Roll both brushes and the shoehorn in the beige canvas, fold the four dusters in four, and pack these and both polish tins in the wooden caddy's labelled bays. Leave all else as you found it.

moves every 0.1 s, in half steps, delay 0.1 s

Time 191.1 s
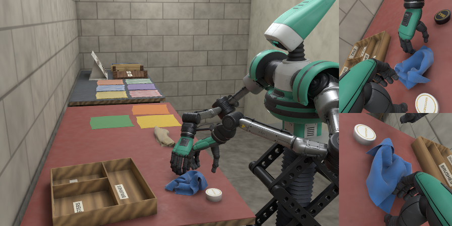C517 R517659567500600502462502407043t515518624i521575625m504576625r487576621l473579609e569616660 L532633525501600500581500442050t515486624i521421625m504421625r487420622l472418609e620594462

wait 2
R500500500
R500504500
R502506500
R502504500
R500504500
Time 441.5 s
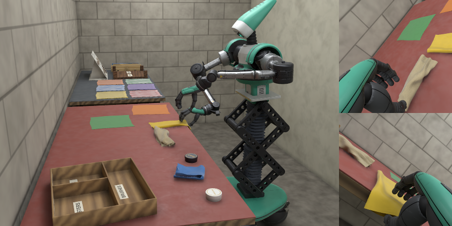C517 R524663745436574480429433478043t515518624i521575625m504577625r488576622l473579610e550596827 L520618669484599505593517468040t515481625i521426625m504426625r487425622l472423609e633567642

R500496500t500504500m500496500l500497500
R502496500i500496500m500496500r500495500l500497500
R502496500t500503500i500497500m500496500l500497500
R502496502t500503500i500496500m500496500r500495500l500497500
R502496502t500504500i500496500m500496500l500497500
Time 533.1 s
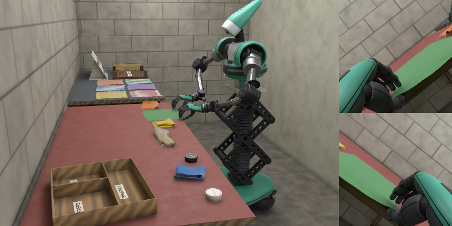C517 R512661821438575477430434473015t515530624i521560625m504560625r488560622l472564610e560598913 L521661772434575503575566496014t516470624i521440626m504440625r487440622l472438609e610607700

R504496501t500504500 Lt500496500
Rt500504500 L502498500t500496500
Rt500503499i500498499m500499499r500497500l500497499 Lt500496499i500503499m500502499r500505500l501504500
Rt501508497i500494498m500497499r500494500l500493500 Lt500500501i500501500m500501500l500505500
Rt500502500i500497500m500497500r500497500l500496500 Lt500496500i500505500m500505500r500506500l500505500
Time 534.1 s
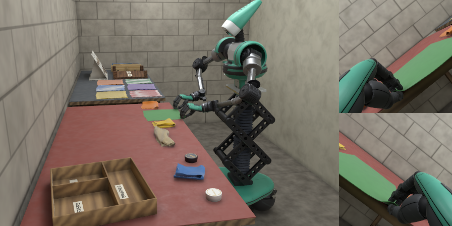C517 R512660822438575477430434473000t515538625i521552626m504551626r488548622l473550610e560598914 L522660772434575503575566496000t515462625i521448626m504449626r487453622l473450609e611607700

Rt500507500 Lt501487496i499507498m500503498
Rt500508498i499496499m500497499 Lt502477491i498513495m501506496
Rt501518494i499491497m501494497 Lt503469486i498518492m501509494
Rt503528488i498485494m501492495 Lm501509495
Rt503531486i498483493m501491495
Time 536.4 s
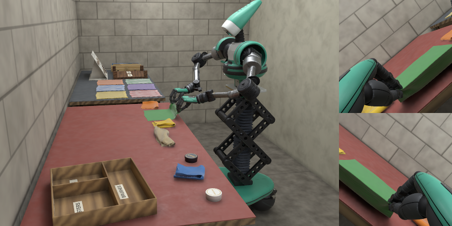C517 R505648820452585476422447467000t514542625i522549625m502547625r488546622l473549610e557586918 L514648771447585506584553493000t515459625i520448626m504451626r487453622l472451609e605597695

R463474492506498481500 L467474493502502482500
R463478490506498481500 L465478493502500482500
R465482493506498481500 L463482490502500478500
R465484493506498479500 L465486493501500476500
R463486492507500477500 L465486493500500478500
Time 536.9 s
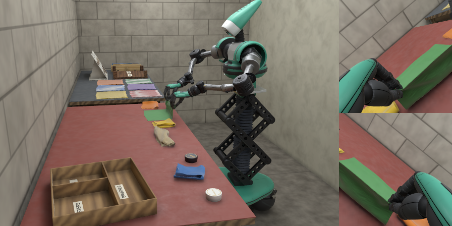C517 R496643818469593480415464463000t514542625i522549625m502547625r488546622l473549610e552578915 L505642768465593508593536493000t515459625i520448626m504451626r487453622l472451609e597592696

R463488492507500477500e471464474 L463488490502500478500
R463492490506500479500 L463490490503502476500t503471487
R465494493506500479500 L465494493501502476500
R467500493507500477500 L467500493500500478500
R469508494506500479500 L469508494500498480500e461486519
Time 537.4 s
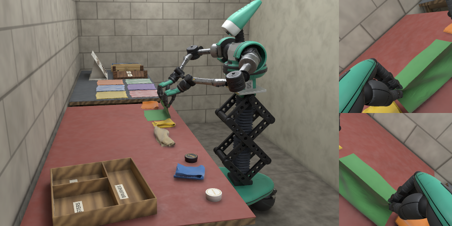C517 R486641816490598486409485461000t514543624i522549625m502547625r488546622l473549610e544570907 L496641767486599509599515492000t515459625i520448626m504451626r487453622l472451609e586588699

R471516492506500479500 L471516494500500480500
R471520492506500479500 L471520494502500478500
R471522494506500481500 L471524494502500478500
R471522494506500481500 L471522494500500480500m500508496
R471522492506500481500 L473522494500500482500
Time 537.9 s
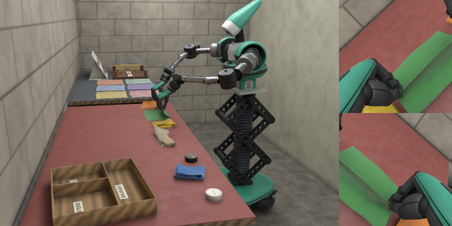C517 R478646815509599492408505460000t514543624i522549625m502547625r488546622l473549610e539569896 L488646765506599510600495492000t515459625i520448626m504451626r487453622l472451609e576586706

R471522492508500483500 L471520494500498482500
R471522494507500485500e484508450 L469520494499498484500
R471520494505500485500 L471520494499500484500
R473518494505500485500 L473520492499500484500
R477516493507500487500 L477516493499500485500
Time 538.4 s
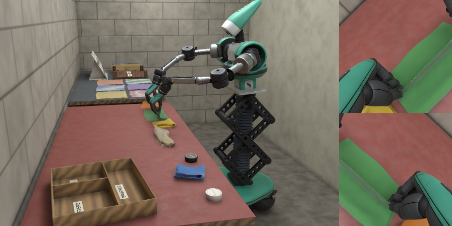C517 R471652813525597497411522461000t514543624i522549625m502547626r488547622l473549610e535573882 L481652764523597510597477492000t515459625i520448626m503452625r487453622l472451609e567587717

R481512494506500489500 L480512496498500489500
R482510496504500491500 L482508496500500492500
R482508496504500493500 L482508496500500492500
R484508497503500495500 L484508497498498491500
R486508497503500495500 L486508497498498491500
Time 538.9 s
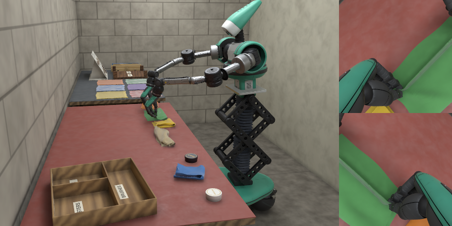C517 R466655811535594501413533462000t514543624i522549625m502547626r488547622l473549610e534577870 L476655763533594509594467492000t515459625i520447626m503452625r487453622l472451609e561587727

R488506498503500495500 L488506498499500494500
R492504498503500495500 L492504498
R496502497 L495502497498500498500
R498500500
hold
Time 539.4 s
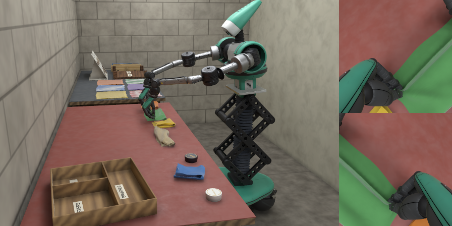C517 R464656811539592503415537463000t514543624i522549625m502547626r488547622l473549610e534579862 L474656762538592509592463493000t515459625i520447626m503452625r487453622l472451609e558587733

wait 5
L500500498
hold
hold
hold
L498500500
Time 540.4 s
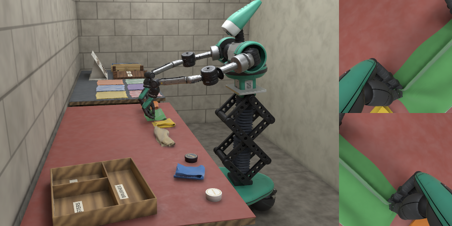C517 R464656811539592503415537463000t514543624i522549625m502547626r488547622l473549610e534579862 L473656762538592509593463493000t515459625i520447626m503452625r487453622l472451609e558587733

L496500501
L494498501
R500500500t504526488 L494498501
R498500500499500506500t503518492i498491496m502496497r500503500l499502500 L494498499500500508500t502480491i500513494m501502497r500497500l500497500
R496500497495500513500t502508497i499497498m502500498r500504500l499503500 L496500499501500516500t501490496i500507497m501499499
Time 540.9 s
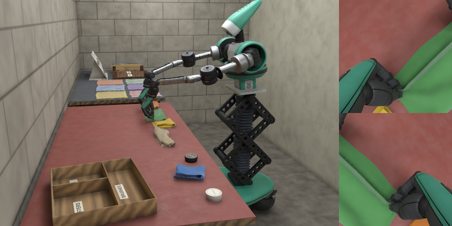C517 R463657811537593503414535463000t514543624i522549625m502547626r488547622l473550610e534579863 L472656762536593509593465493000t515458625i521447626m503452625r487452622l473450609e558587734

R496498497494500517500t501494500i500509501m501508500r500508500l500509500 L498500500500500518500t500504499i500496499m501491500r500490500l500493500
R496498497494500519500t501497501i500502500m501504500r500504500l500504500 L498498502500502518500t499501500i499500499m501496501r500496500l500496500
R496498499494500519500t501490501i499506499m500509500r500508500l500506500 L496498501500502518500t500507500i499495499m501491500r500492500l501494500
R496498499494500517500t500495501i499502499m501505500r500504500 L496500501500500518500t500504500i500497500m500496500r500497500l500496500
R496498497494500517500t500492500i499507500m500508500r500508500l500506500e500488522 L494498501500500518500t500508500i500493500m500492500r501492500l500493500e515500475
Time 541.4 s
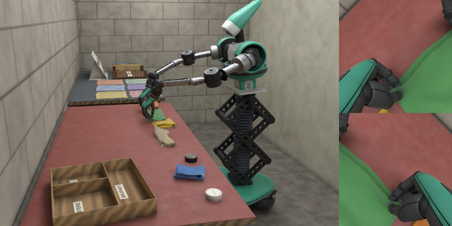C517 R461657810521598498410518461005t515536625i521557625m504557625r488557622l472558610e534577874 L470656762519598509598482492006t515463624i521443625m504442625r487443622l473442609e563589725

R495498497494500517500t500498500i500502501m500502500r500502500l500503500 L494498501500500518500t500503500i500498500m500498500r500498500l499496500
R495498497494500517500t500494499i500506500m500506500r500507500l500507500 L494496499500500518500t500507500i500494500m500494500r500493500l500492500
R495498497494500517500t500499500i500502500m500501500r500502500l500503500 L496498499500500518500t500502500i500498500m500499500r500498500l500497500
R493498496495500513500t500493500i500507500m500506500r500507500l500507500 L492498500501500515500t500507500i500493500m500493500r500493500l500492500
R492500498496500507500t500498500i500502500m500502500r500502500l500502500 L490500500500500508500t500502500i500498500m500498500r500498500l500498500
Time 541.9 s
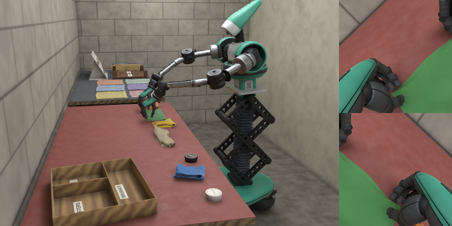C517 R459656809506600493408502461017t515531624i521563626m504563625r488564622l472565610e534575878 L467656762503600509600498492019t515470624i521437625m504436625r487436622l472434609e566590720

R490500498t500493500i500507500m500507500r500507500l500507500 L490500500t500507500i500493500m500493500r500493500l500493500
R488500498500500502500t500489500i500510500m500511500r500510500l500511500 L490500500500500502500t500510500i500489500m500490500r500490500l500490500
R489500496t500489500i500511500m500511500r500511500l501511500 L486500499t500511500m500490500r500490500l500490500
R486500497 L484500497
R484498497 L484498497
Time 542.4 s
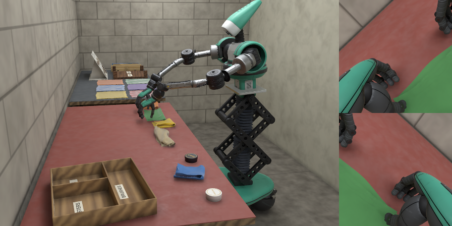C517 R456656808504600493408500460043t515518624i521576626m504576625r488576622l473578610e534577876 L464656762501600509600500492043t514482624i521424625m504424625r487424622l472422609e565590723

R484498497 L484496497l500499500
R482492498 L484492499
R484488497t500502500i500498500m500498500r500498500 L484488499t501497500i500502500m500502500r500502500l500502500
R490484500t501506500i500497500m500499500l500498499 L491486496t501492499i500503500
R495480503t500502500i500498500m500498500l500500499 L498484498t500498500i500502500l500501500
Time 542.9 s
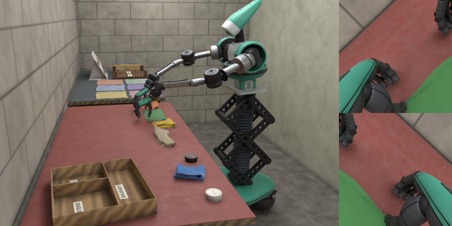C517 R452654808504600493408501460041t515519624i521575626m504575625r488576622l473578609e534578872 L460654761501600509600500492041t515480624i521425625m504425625r487424622l472422609e562589726

R497472505l500499500 L501478496t500493499i500504500m500502500l500501500
R499466506t500498500 L499472494t500502500i500499500m500501500
R498470508e498478510 L500468492i500499500
R498478508500498500500 L502468490m500499500
R501488506500490500500 L505472487500502502500
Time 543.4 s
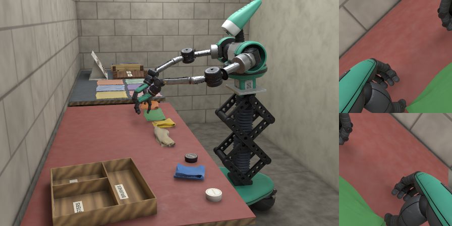C517 R451647810503600492408500460040t515519624i521574625m504574625r488575622l473577609e534573875 L460647759500600509600500492039t515480624i521426625m504426625r487425622l472423609e563586723

R503498505502480498500 L511474484501506504500
R505500505504476499500 L519472475501506504500
R509498504504476501500 L526472471501506504500
R513498507504478501500 L533474466501504504500e535486448
R515500507504480501500 L538474463501504504500
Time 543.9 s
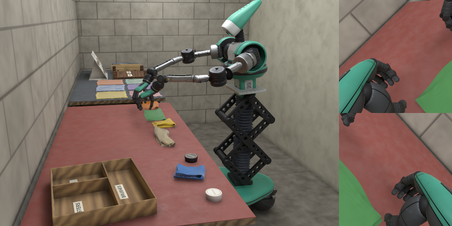C517 R453647811505600497418502442040t515519624i521574625m504574625r488575622l473577609e534575877 L465640752497599510599505487040t515480624i521426625m504425625r487425622l472423609e570584712

R515500507504480501500 L541474459501504504500
R517498506502480500500 L543472458501506504500
R519500506502482500500 L545474458
R521498506502482500500 L547476459500504502500
R521498506502482500500 L544478462501504504500
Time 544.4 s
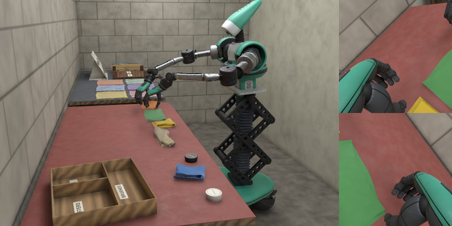C517 R457647813504600500430503428040t515519624i521574625m504574625r488575622l473577609e535576881 L477633741493599510598509483040t515480624i521426625m504425625r487425622l472423609e583581699

R523500507502484498500 L540478463501504504500
R523500507502486498500 L538480465500506502500
R524500505502486500500e503492517 L539482467498506502500
R523500507502486500500 L540482465497504504500
R523500507502488500500 L542480464497504504500
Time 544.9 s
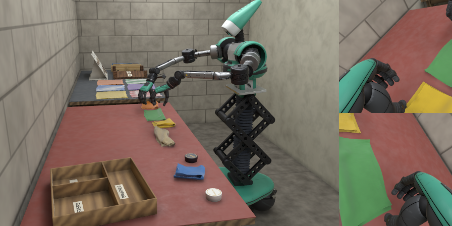C517 R464647815504600503441505419040t515519624i521574625m504574625r488575622l473577609e536575886 L487627731489599510597512479040t515480624i521426625m504425625r487425622l472423609e596577691

R523500507502488500500 L544480462497506504500
R524500505502488500500 L546480463497506504500
R522500504502490498500 L546482464498506502500
R522500504502492498500 L544482464498506502500
R520500504502492500500 L542482466497506504500
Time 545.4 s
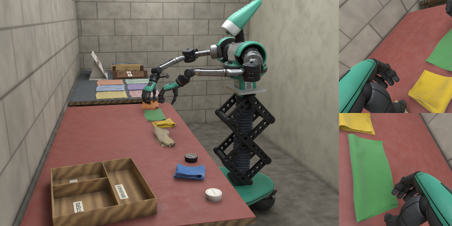C517 R470647816504600505450507414040t515519624i521574625m504574625r488575622l473577609e537575890 L500622721487599508595515474040t515480624i521426625m504425625r487425622l472423609e610572686

R517500506500494500500 L539484467497506504500
R516500503500494500500 L537486471498504502500
R516500503500494500500 L534488474498504502500
R512500502 L529490477
R510500502502498498500 L522490480500502502500
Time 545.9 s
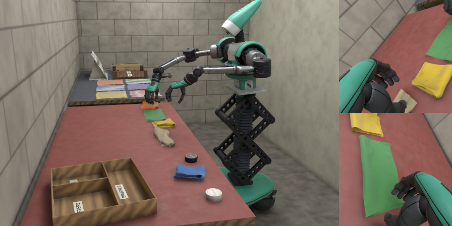C517 R474647817503600506454507411040t515519624i521574625m504574625r488575622l473577609e538575894 L509619713484599506594517469040t515480624i521426625m504425625r487425622l472423609e622567685

R506498501502498498500 L515492487
R504498501500498500500 L510496492
hold
L502500500
hold
hold
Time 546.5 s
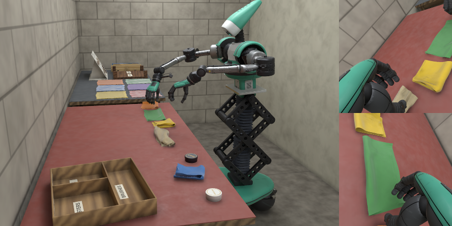C517 R475647817504600507455507411040t515519624i521574625m504574625r488575622l473577609e539575894 L511618711483598506593518469040t515480624i521426625m504425625r487425622l472423609e624566685

R500504500
R500510500
R500516498
R500520498
R500526500
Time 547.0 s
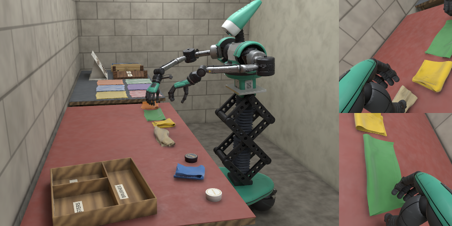C517 R475651817504600507455507411040t515519624i521574625m504574625r488575622l473577609e539577893 L511618711484598506593518469040t515480624i521426625m504425625r487425622l472423609e624566685

R500528500
R500526500500500502500
R500522500e499506494
R500516500e497502493
R500510498
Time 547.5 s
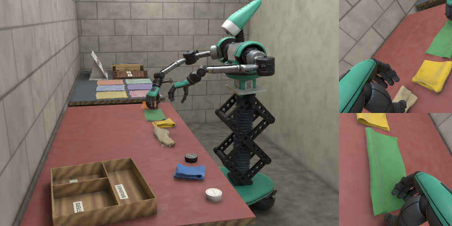C517 R475657817503600507455507411040t515519624i521574625m504574625r488575622l473577609e539579892 L511618711483598506593518469040t515480624i521426625m504425625r487425622l472423609e624566685

R500506498
hold
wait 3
R500502502
hold
R500502500
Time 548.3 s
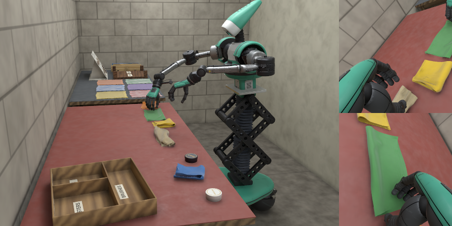C517 R475658817503600506455507411040t515519624i521574625m504574625r488575622l473577609e538580891 L511618711484598506593518469040t515480624i521426625m504425625r487425622l472423609e624566685

R502502500
R502504500
R500504500
R500504500
hold
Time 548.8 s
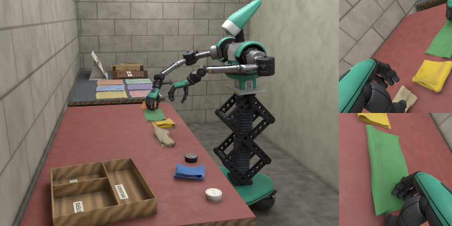C517 R475659817503600506455507411040t515519624i521574625m504574625r488575622l473577609e539580891 L511618711484598506593518469040t515480624i521426625m504425625r487425622l472423609e624566685

hold
hold
R502500500
R506502499500504500500
R512504500500508500500
R520504500500514500500
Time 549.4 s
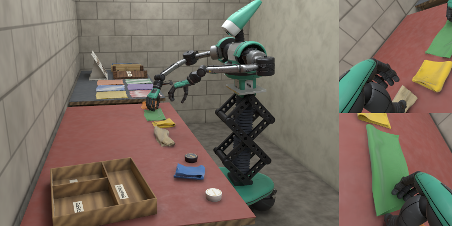C517 R476660817503600506452507412040t515519624i521574625m504574625r488575622l473577609e539580892 L511618711484598506593518469040t515480624i521426625m504425625r487425622l472423609e624566685

R527502499500518498500
R531502500500520498500
R533502499500522500500
R533502499500524500500
R533502499500524498500
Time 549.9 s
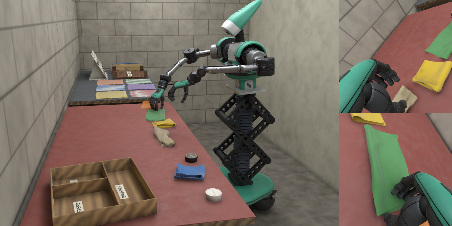C517 R484660816504600505436506423040t515519624i521574625m504574625r488575622l473577609e540576897 L511618711484598506593518469040t515480624i521426625m504425625r487425622l472423609e624566685

R533502499500522498500
R533502497500522498500
R534502493500524498500
R533502490500526500500
R533502488500526500500
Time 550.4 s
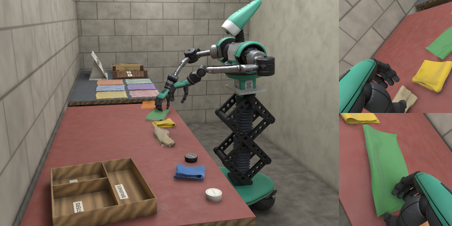C517 R493660815505600504421506439040t515519624i521574625m504574625r488575622l473577609e542578900 L511618711484598506593518469040t515480624i521426625m504425625r487425622l472423609e624566685

R533502486500526498500
R533502486500526498500
R534502484500526498500
R532502484502526498500i501501500
R530502482502528500500
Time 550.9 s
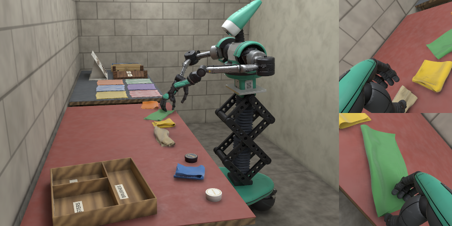C517 R501660811506600502408507461040t515519624i521574625m504575625r488575622l473577609e542582898 L511618711484598506593518469040t515480624i521426625m504425625r487425622l472423609e624566685

R531502480500528500500m501500501
R531502480500526498500
R529502477500526498500
R527502477500528498500i499500500
R525502477500528498500
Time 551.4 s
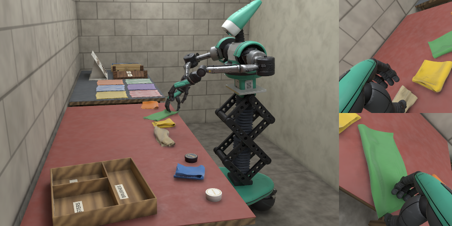C517 R509660805507600500401507486041t515519624i522575625m505575626r488575622l473577609e540587891 L511618711484598506593518469040t515480624i521426625m504425625r487425622l472423609e624566685

R524502474500526498500
R522502474500526498500m499500500
R522502474500526498500
R520502473500526498500
R518502471500526498500
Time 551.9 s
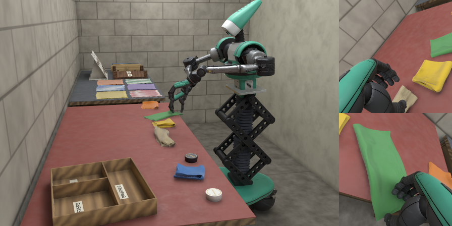C517 R514660798507600499401507511041t515519624i521575625m504574625r488575622l473577609e539592880 L511618711484598506593518469040t515480624i521426625m504425625r487425622l472423609e624566685

R516502471500526498500
R514502472500524500500
R513502474500522500500
R509502475500522498500
R508502473500524498500
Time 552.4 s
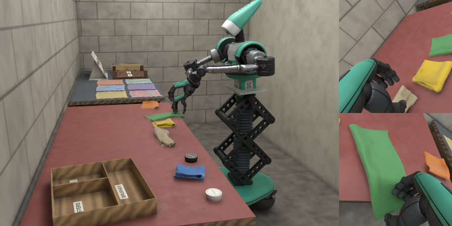C517 R518660791506600497406507533041t515519624i521575625m504574625r488575622l473577609e540596868 L511618711484598506593518469040t515480624i521426625m504425625r487425622l472423609e624566685

R508502473500524498500
R506502473500522498500m501500500
R505502475500520500500
R505502476500520500500
R504502482500516500500
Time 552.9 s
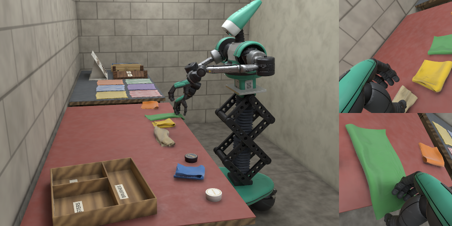C517 R519660784506600496415507552040t515519624i521575625m504574625r488575622l473577609e542599857 L511618711484598506593518469040t515480624i521426625m504425625r487425622l472423609e624566685

R502502488500510498500
R500502492500506498500
Ri500499500
hold
Rm499500501
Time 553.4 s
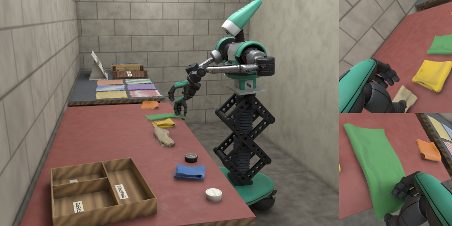C517 R519660782506600496418507557040t515519624i521574625m504574625r488575622l473577609e543600854 L511618711484598506593518469040t515480624i521426625m504425625r487425622l472423609e624566685

Ri501500500
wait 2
R502502500m500501500
R504500501500496502500t500495500i499506500m500507500r500505500l500505500
R506498499501492506500t500490500i499511500m500514500r500510500l500508500
R508496500500488510500m500514500
R508494500502486513500t500494500m500511500l500504500
R508494502503484515500m500501500l500503500
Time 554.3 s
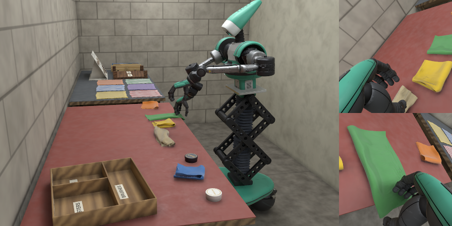C517 R520659782500600497414502551061t515510624i521584625m504588625r488585622l473585609e543599855 L511618711484598506593518469040t515480624i521426625m504425625r487425622l472423609e624566685

R510494502503484517500m500497500
R510498500502482519500m500496500
R510504502502480519500m500497500
R507506504502480521500
R505508503502480521500e494490507
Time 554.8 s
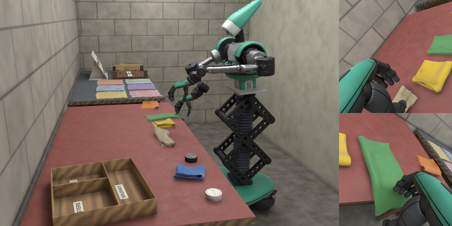C517 R522659782484599498408485535061t515509624i521585625m504585625r488585622l473588609e542598857 L511618711484598506593518469040t515480624i521426625m504425625r487425622l472423609e624566685

R505508505504478521500
R503508507504478521500
R501508506503478523500
R501508506503478523500
R500508508502478521500
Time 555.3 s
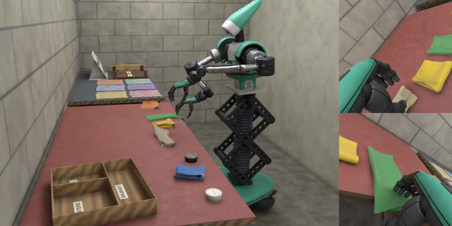C517 R522661784464593496408465515061t515509624i521585625m504585625r488585622l473588610e541596859 L511618711484598506593518469040t515480624i521426625m504425625r487425622l472423609e624566685

R500508508502478521500
R498508508504478521500e501506515
R499508506504478521500e506516522
R499508506502480519500e507518524
R497506505502482519500e507518524 L500498500
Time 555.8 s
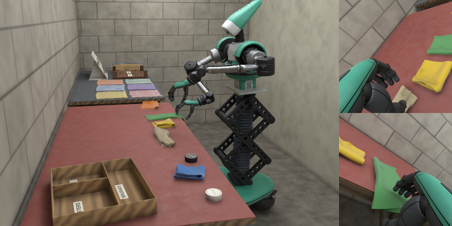C517 R521663785448585489415447495061t515509624i521585625m504585625r488585622l473588610e541598864 L511618711484598506593518469040t515480624i521426625m504425625r487425622l472423609e624566685

R497506505503482517500e509518526
R497506505501484516500
R497504505501486515500
R495504503502488513500
R494504501500492508500
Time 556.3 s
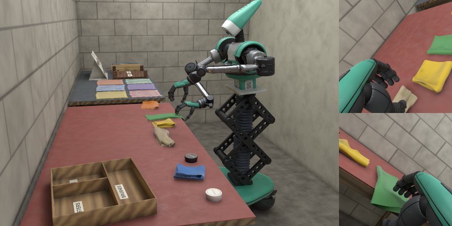C517 R520664786438576482426435481061t515509624i521585625m504585625r488585622l473588610e542600868 L511618711483598506593518469040t515480624i521426625m504425625r487425622l472423609e624566685

R488502498
R482500496
R482500496500500500500
R485498495
R487496495
